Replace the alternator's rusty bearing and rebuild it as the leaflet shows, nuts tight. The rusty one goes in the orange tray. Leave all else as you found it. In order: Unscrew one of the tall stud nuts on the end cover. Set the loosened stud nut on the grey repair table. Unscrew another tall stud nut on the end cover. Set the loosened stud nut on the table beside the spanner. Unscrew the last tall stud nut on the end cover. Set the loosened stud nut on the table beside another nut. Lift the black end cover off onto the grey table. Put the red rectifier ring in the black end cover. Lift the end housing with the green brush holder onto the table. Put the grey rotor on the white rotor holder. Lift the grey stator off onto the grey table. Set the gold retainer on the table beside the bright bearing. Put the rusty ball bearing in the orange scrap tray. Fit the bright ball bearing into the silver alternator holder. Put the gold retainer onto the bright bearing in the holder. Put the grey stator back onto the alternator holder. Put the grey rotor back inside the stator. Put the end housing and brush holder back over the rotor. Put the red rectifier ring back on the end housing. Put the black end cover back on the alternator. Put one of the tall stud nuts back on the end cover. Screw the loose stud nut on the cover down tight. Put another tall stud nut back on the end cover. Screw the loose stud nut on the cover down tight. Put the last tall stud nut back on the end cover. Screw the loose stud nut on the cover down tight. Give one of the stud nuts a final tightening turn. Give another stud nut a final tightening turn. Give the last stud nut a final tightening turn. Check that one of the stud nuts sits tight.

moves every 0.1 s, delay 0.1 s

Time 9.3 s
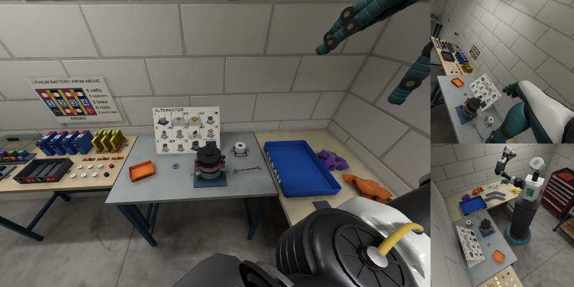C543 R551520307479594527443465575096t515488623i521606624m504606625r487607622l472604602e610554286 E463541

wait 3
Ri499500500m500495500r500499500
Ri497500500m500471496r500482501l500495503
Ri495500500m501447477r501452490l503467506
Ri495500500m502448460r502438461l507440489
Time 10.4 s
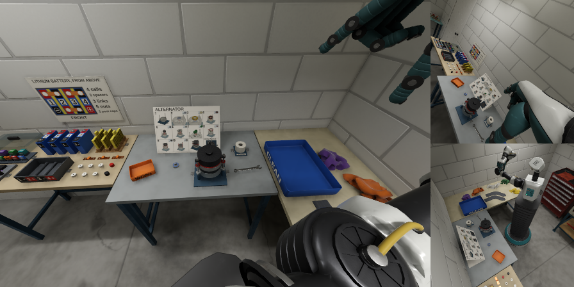C543 R551520307479594527443465575072t515488623i515605624m506544576r490540571l478539564e610554285 E463541

Rr500500495l501500495
Rl501500497
Rr500500499
R496495501
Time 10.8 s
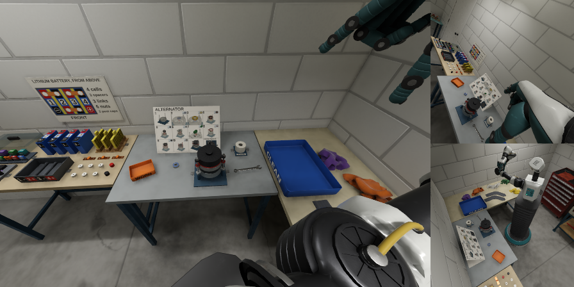C543 R551520307479594527443465575071t515488623i515605624m506543574r490540566l479539560e610554285 E463541

R495494504
R494493507
R492492510500501501500e491498523
R490491513500501502500e489498529
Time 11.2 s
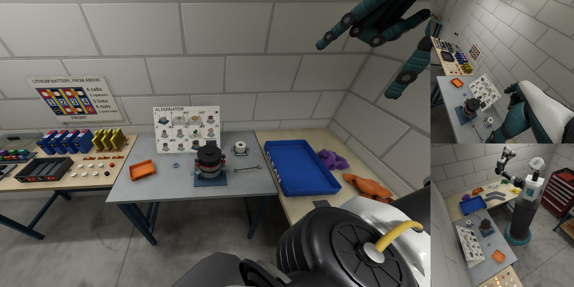C543 R550519310479594527444465575071t515488623i515605624m506543574r490540566l479539560e609553287 E463541

R488490517e489497527
R486490520500501502500e490497522
R485490522500501502500e488497524
R483490524500501503500e486498526
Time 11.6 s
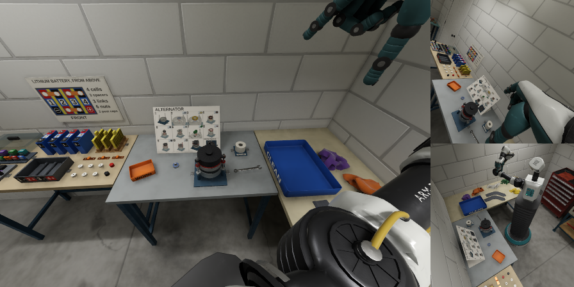C543 R545516318476593527445464575071t515488623i515605624m506543574r490540566l479539560e605551297 E463541

R480490527499501503500e483498528
R477491531498501504500e481499529
R475493534498502504500
R473495535498502505500
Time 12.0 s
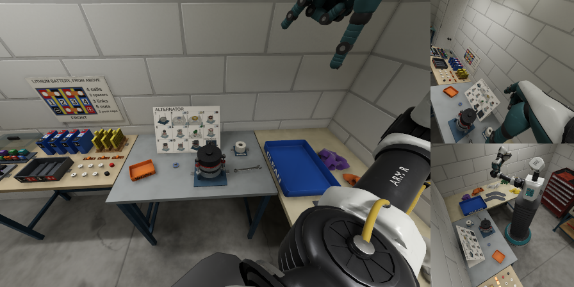C543 R538514330471592525449463577071t515488623i515605624m506543574r490540566l479539560e596551310 E463541

R470498536497502505500
R468501538496503506500
R465505539496503506500
R464509540495504507500
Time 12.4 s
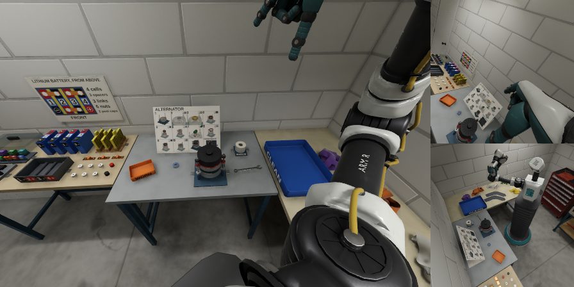C543 R526515345465591521454463581071t515488623i515605624m506543574r490540566l479539560e583555323 E463541

R462514540494505507500
R461520540492505508500
R460525538491506508500
R460531536491507507500
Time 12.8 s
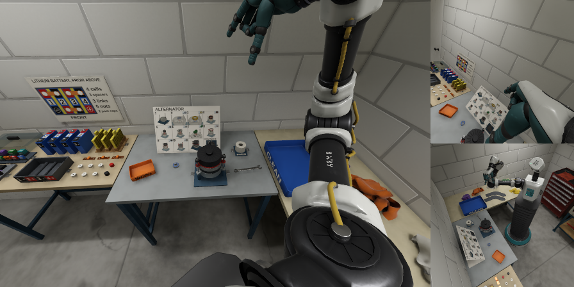C543 R511524361456589514464468588071t515488623i515605624m506543574r490540566l479539560e567565333 E463541

R460536533490508507500
R460541531489509507500
R462546530488510507500
R465550528488512506500
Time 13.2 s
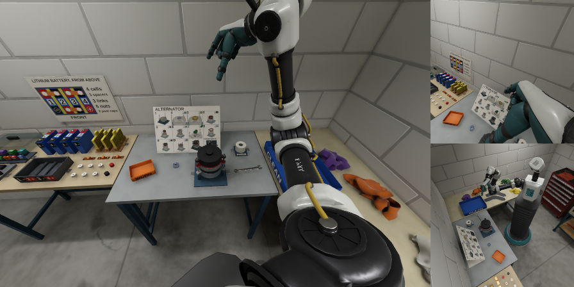C543 R495541374448585505477480595071t515488623i515605624m506543574r490540566l479539560e549581336 E463541

R470553528489514505500
R476554526490515503500
R481555523490516501500
R486555519491517499500
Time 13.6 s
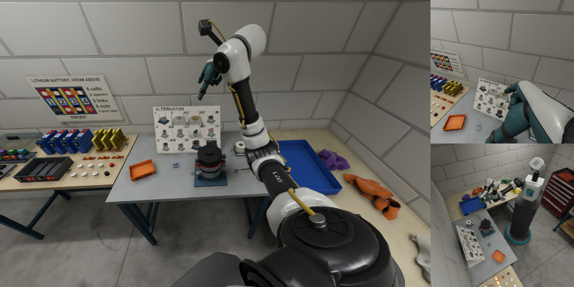C543 R485563385445583503498495600071t515488623i515605624m506543574r490540566l479539560e533597331 E463541

R488555515492517497500
R491554511493516495500
R493551507494515493500
R495548504494514491500
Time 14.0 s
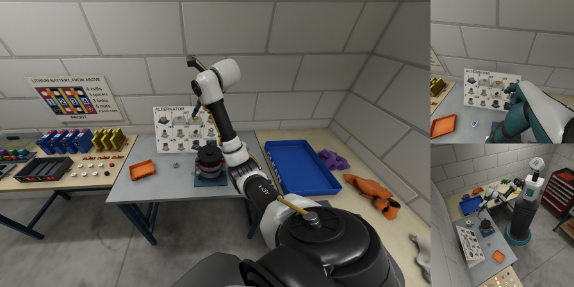C543 R481586391451587505520505598071t515488623i515605624m506543574r490540566l479539560e521609322 E463541

R496545500495512490500
R496542496495511490500
R497538493496510489500
R497535491496509488500
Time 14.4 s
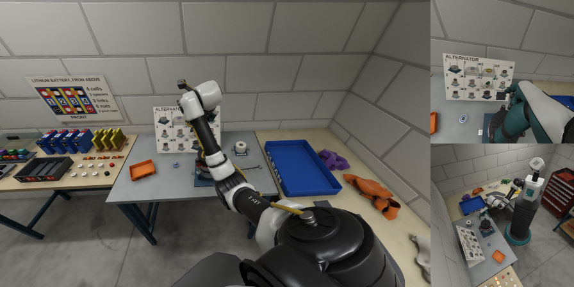C543 R480604391464593506536508593071t515488623i515605624m506543574r490540566l479539560e511615314 E463541

R496532489497507488500
R496529487497506488500
R497525487497505489500
R497522486497505490500
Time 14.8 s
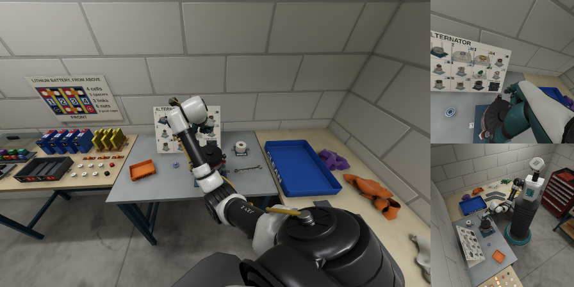C543 R480617386480598504545506589071t515488623i515605624m506543574r490540566l479539560e503619306 E463541

R497519486498504490500
R496516487498503491500
R496513488498502492500
R497510489499501493500
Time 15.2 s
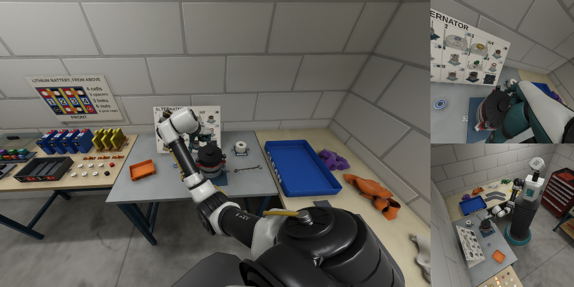C543 R479625382493600501550503587071t515488623i515605624m506543574r490540566l479539560e499621300 E463541

R498507490499501494500
R498505492499501496500
R499503494499501497500
R499501496
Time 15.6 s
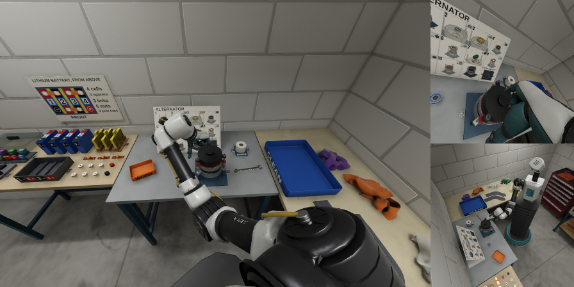C543 R478628379499600500551500586071t515488623i515605624m506543574r490540566l479539560e496622297 E463541

hold
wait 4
R499497497
hold
R500497498
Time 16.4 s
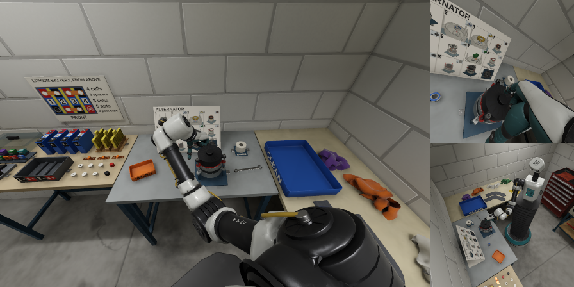C543 R478628378500600500551500586071t515488623i515605624m506543574r490540566l479539560e496622297 E463541

hold
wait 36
R499500498t500501501i500498501
R498507497t500512502i500483502
R497516497t500512501
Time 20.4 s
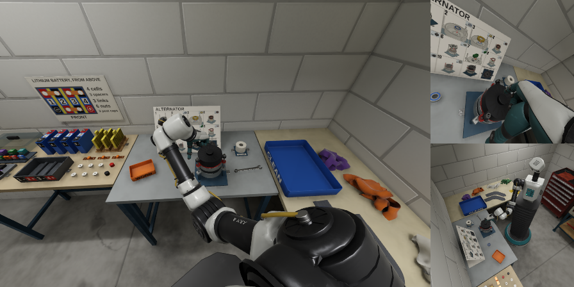C543 R478628378500600500551500586070t515488623i515604624m506543574r490540566l479539560e496622296 E463541

R497523497501499500500t500513501i500487500
R498525498i500491499
R499522498i500489500
R500517499t500503498i500488500
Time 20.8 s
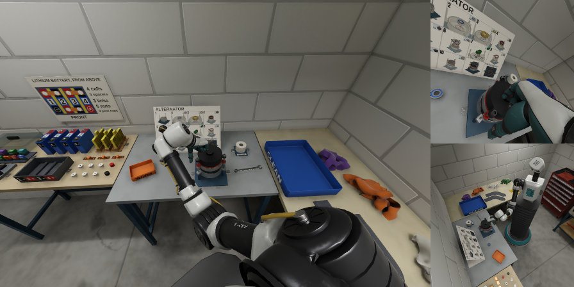C543 R477638378500600500551500586045t515504626i515584625m506543574r490540566l479539560e498626292 E463541

R500510499t500507499i500488500
R500506499t500510500i500488500
Rt500511500i500495500
Rt500511500i500494500
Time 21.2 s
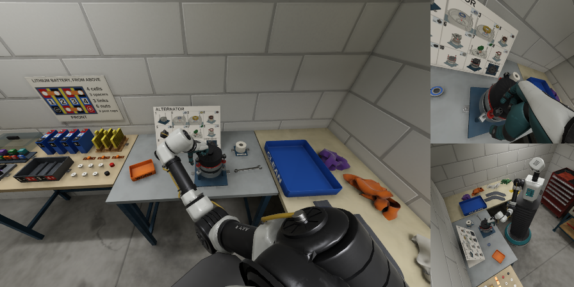C543 R477642378500600501551499586030t515511625i515571626m506543574r490540566l479539560e499626291 E463541

Rt500510500i500495500
Rt500511500
Rt500505499i501492498
Rt502521494i504474492m500501498r500501498l500500498
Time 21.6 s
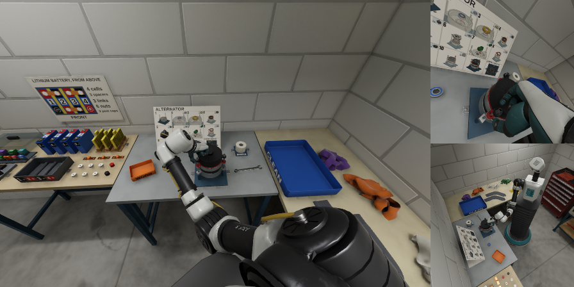C543 R477642378500600501551499586016t515524625i515568626m506543574r490540566l479539560e499626292 E463541

Rt504535485i507462482m500500497r500500497
Rt503526490i505474488m500500497r500500497l501501497
R499496497t501514495i503483493m500500497r500500497
R499495497t500505499i501491498m500500497r500500497l501501498
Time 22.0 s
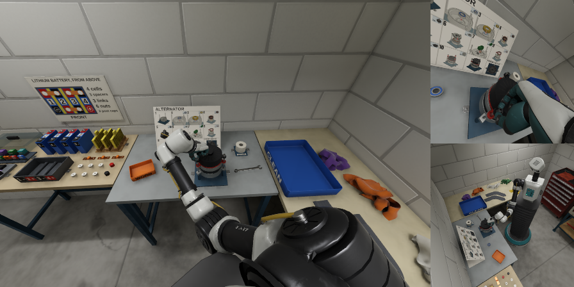C543 R477642378500600500551500586001t516534622i516556623m506543571r490540563l479540557e499626291 E463541

Rt500503499i501491497m500500497r500500497l500500498
R499496498500495500500m500500497r500500497l500500498
R499497498500486499500t501504499m500500497l500500498
R499497498500473500500m500500497r500501497l500501498
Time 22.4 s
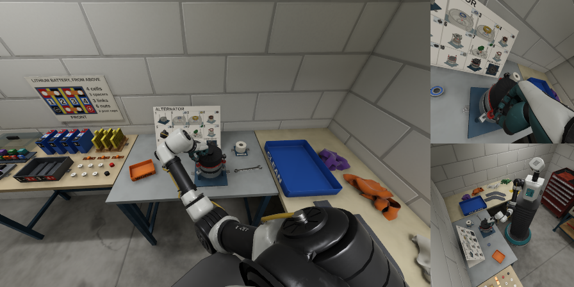C543 R477642378500600500547500588002t515533622i516557624m506544567r490540560l479540554e500627290 E463541

R499497498500460500500t501508498i502487496m500500497l500501498
R499497498500452500500r500501498l500501498
R499497498500449500500m500501498r500501498
R499497498500448500500
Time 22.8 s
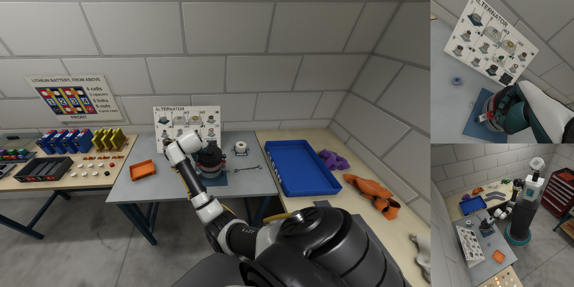C543 R477642378501600500493500600002t516533623i516556625m506544564r490541557l478541552e512631292 E463541

R499497498500448501500m500501499r499501499
R499497498500449501500r499502499
R499497498500449501500t500509498
R499497498500448500500
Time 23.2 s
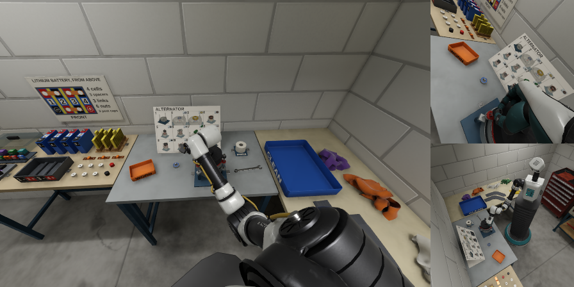C543 R476642378501600500430501572003t516532623i516556624m506545563r490543556l478542551e529629301 E463541

R500497498500448500500
R500497498500452501500
R500497499500458501500
R500497499500470501500
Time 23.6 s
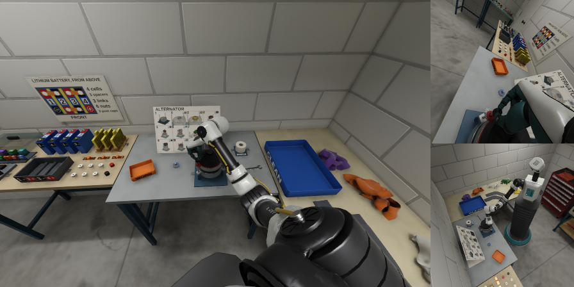C543 R476642378501600500401501511003t516532623i516555624m506545563r490543556l478542551e533621313 E463541

R500497499500485501500
R500497499
Rt499512497i502488496
hold
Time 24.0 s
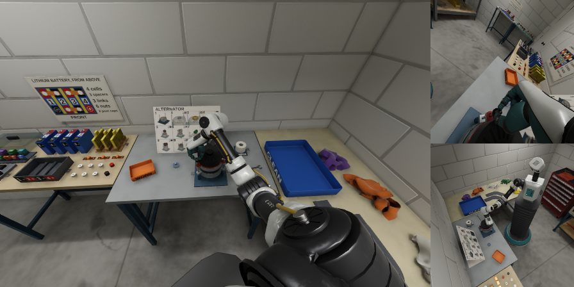C543 R476642377500600500400500492003t516532624i516555625m506545563r490543556l478542551e532619315 E463541

R500497499500501500500t500509498i502491497
R500498500500509500500t500503499i501497499
R500498500501520500500t500499500i500501500
R500498499501535500500t500498499i499501499
R501498498500546500500
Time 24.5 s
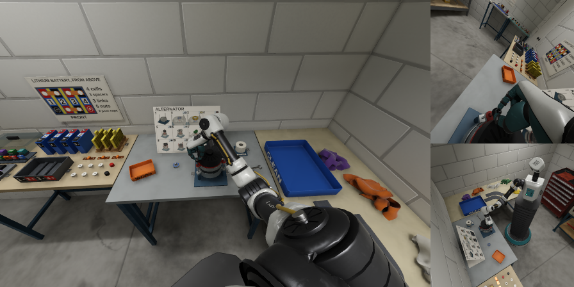C543 R476642378500600500401500511005t517531624i517557625m506545563r490543556l478542551e534622311 E463541

R501498498500551500500
R500498498500552500500
R500499499500553500500t500502501
R501499499500554500500i500498500
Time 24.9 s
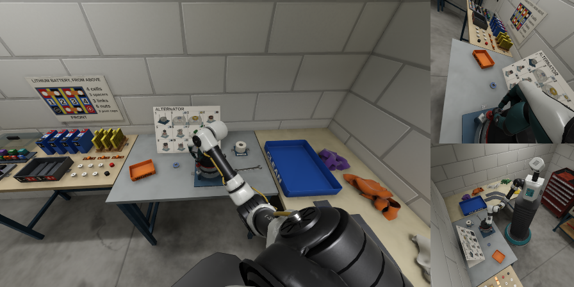C543 R477641378500600500431500573006t517530623i516558625m506545563r490543556l478542551e526630298 E463541

R501499498500553499500t500502500i500498500
R500499498500553499500
R500499498500552499500i500497499
R500499498500551499500t499500500i500498499m500499511r500497510l501497508
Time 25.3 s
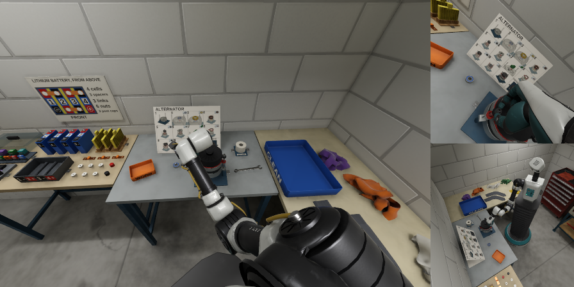C543 R477641378499600500499500600005t516531624i516558625m506545563r490543556l478542551e508630291 E463541

R500499497500542499500t499506499i501494498m500499510r500497509l501498507
R500499497500529499500t500511497i502489496m500500505r500499504l501499503
R501499498500515499500t501513497i502487496m500500497r500500497l501500498
R501498498500504499500t501511497m500500497r500500497l501500497
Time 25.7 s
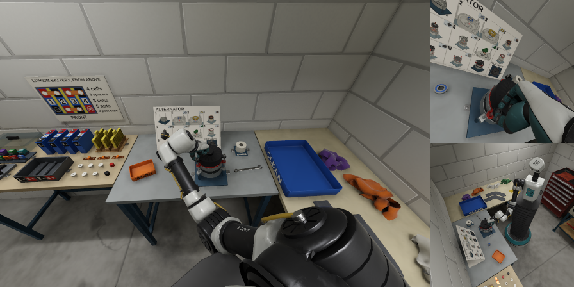C543 R478641378500600501548500587003t516533623i516558625m506544571r490541563l479540557e500627291 E463541

R500498498500491499500m500500497r500500497l500500498
R500499498500479500500m500500497r500501497l500500498
R500499499500462500500i502488495l500501498
R500499499500449500500m500500497r500501498l500501498
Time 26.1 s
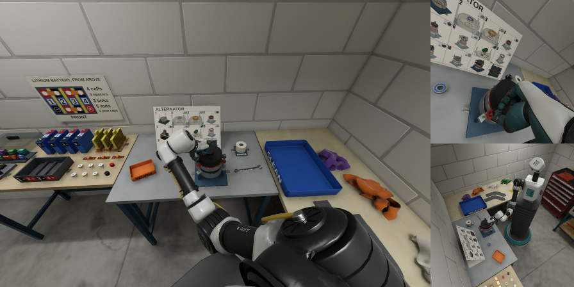C543 R478641378500600500533500595002t517534624i516557625m507544567r490541559l479539554e504629290 E463541

R499498499500443500500
R499498499500442500500
R499498499500442500500t498510497m500501498r500501498l500501499
R499498498500442500500
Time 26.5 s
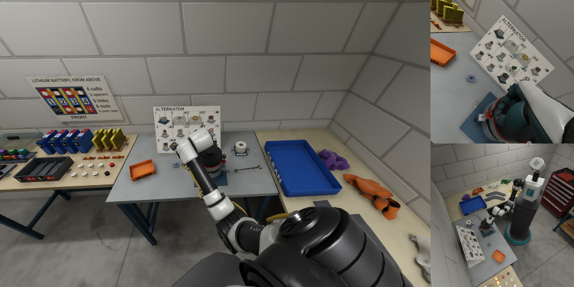C543 R477642378501600500457500590002t518534624i516557624m507544565r490542557l478540552e523631297 E463541

R499498498500442500500
R499498498500442501500
R499498498499444501500
R500498498499449501500t499509497i502490496r500501500
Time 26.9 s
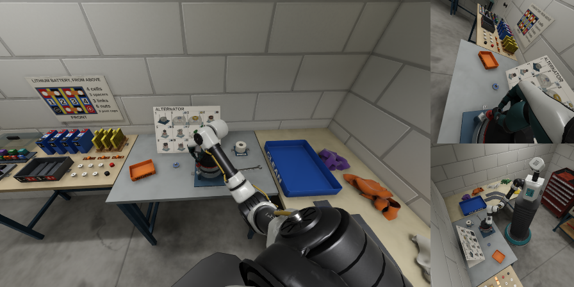C543 R477642378501600501405501532002t517534624i516557625m507545563r490542556l478541551e534623310 E463541

R500498498500478501500t500504499i501496499
R500498499500515501500t500499500i500501500r500499500
R500498498500543500500t500499500r500499500
R500498498500555500500
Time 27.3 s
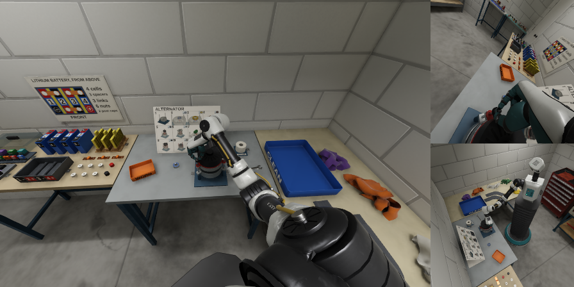C543 R477641378501600500402501519004t517532624i516559625m507545563r490542556l478541551e535624308 E463541

R500498499500557501500
R500499500501557500500
R501499500501555500500
R500499498500556500500
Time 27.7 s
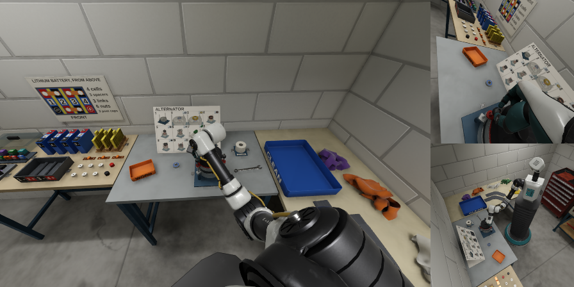C543 R477642378500600500444500583005t517532624i516559625m507545563r490542556l478541551e522632296 E463541

R500498498500558499500
R499498498500559499500
R499498498500553499500t499503499i500497499m499498511r500498509l501498508
R499498498500543499500t499508498i501492498m500499508r500499507l501498506
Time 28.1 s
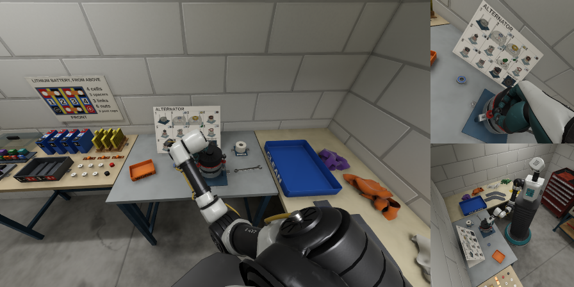C543 R478642378499600500520500598005t517532624i516560625m507545563r490542556l478541552e504629290 E463541

Rt500513497i502488496m500500503r500500502l501500502
R500498499500499499500t501511497m500500497
R500498499500475499500t501507498i501493497m500500497
R500498499500456500500t501503499i500496499m500500497r500500497l500500498
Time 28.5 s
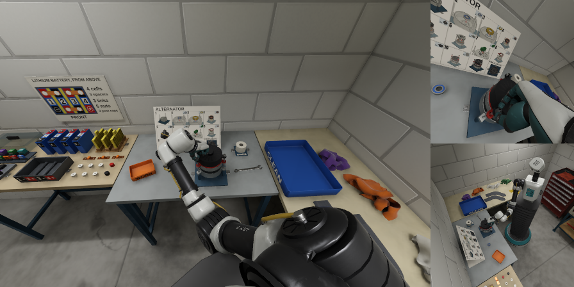C543 R478642378500600500540500592001t515534624i516558625m506544568r490541561l479540555e502628290 E463541

R500498499500444500500m500500497l500500498
R500498499501441500500t501504499m500501498r499501498l500500498
R499498499501443500500t500507498i501493498m500501498l500501498
R498498499500444500500t499509498i501492497m500501498r500501499
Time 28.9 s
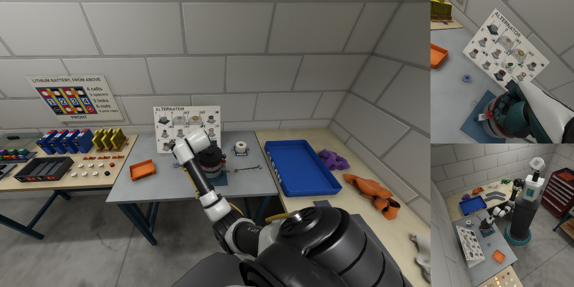C543 R477642378501600500467500594003t517534624i516558625m507544565r490541558l479541553e520632295 E463541

R498498499499444500500t500510497i502490497r500501498
R499498498499443501500t500512496i502489496l500500499
R499498498499442501500m500500499r500501499
R499498498500444501500i502488495
